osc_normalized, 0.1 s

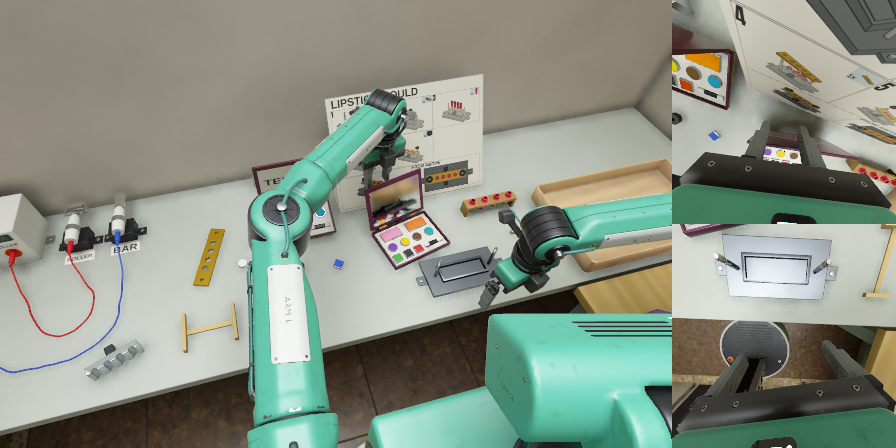R 370 -225 112, 0 0 -100, 23 -97 0, 110. L 731 -55 127, 0 1 -100, 23 -97 0, 40. Base. Camera 56 218 886, 59 -15 -80, -25 -97 0

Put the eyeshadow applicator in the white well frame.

[0.000, 0.000, 0.000, 0.000, 0.000, 0.000, -0.99, 0.000, 0.000, 0.000, 0.000, 0.000, 0.000, 0.27, 0.000, 0.000, 0.000]
